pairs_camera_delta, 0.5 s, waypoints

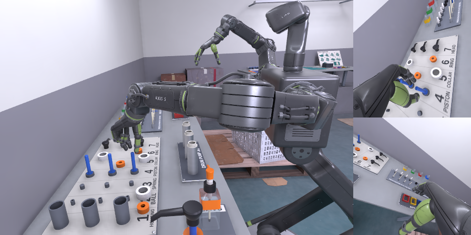R 167 -294 1118, 4 95 31, -99 -1 16, 96, tips 15 -12 123, 21 106 124, 4 106 125, -13 107 122, -28 104 102. L -152 101 708, 6 95 31, 77 16 -62, 29, tips 15 -25 125, 23 -68 126, 6 -69 126, -9 -40 66, -22 -39 60. Base. Camera 413, -4 -95 -31

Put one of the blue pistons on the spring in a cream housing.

R: position x=+0 y=+0 z=+0 | L: position x=+0 y=+25 z=+8 rotation rx=+0.0 ry=-0.1 rz=+0.3 grip=-1 thumb thumb_x=+0 thumb_y=+0 thumb_z=+0 index index_x=+0 index_y=+0 index_z=+0 middle middle_x=+0 middle_y=-1 middle_z=+0 ring ring_x=+0 ring_y=+0 ring_z=+0 little little_x=+0 little_y=+0 little_z=+0 | base forward=+0 left=+0 turn_left=+0.0
